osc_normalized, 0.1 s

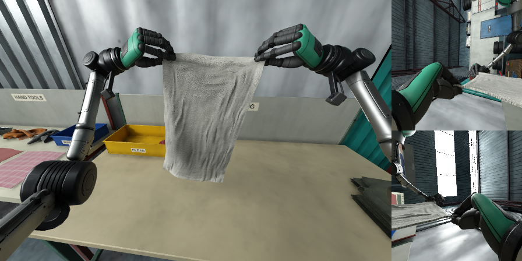R 543 -131 1395, 45 88 -17, -64 45 62, 0, tips 14 39 125, 19 51 126, 4 50 126, -13 47 122, -28 49 109. L 543 118 1399, 44 -88 -17, 66 44 -61, 0, tips 13 -35 126, 17 -51 125, 5 -49 125, -13 -47 121, -28 -49 109. Base. Head 6 24. Camera 122 5 1389, 88 9 -47, 10 -100 -1

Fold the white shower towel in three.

[0.000, -0.002, 0.000, 0.005, -0.007, 0.000, 1.00, 0.000, 0.000, 0.000, 0.000, 0.000, 0.000, 0.000, 0.000, 0.000, 0.000, 0.000, 0.000, 0.000, 0.000, 0.000, 0.000, 0.000, 0.000, 0.000, 0.000, 0.000, 1.00, 0.000, 0.000, 0.000, 0.000, 0.000, 0.000, 0.000, 0.000, 0.000, 0.000, 0.000, 0.000, 0.000, 0.000, 0.000, -0.005, 0.067, 0.000, 0.000, 0.000]
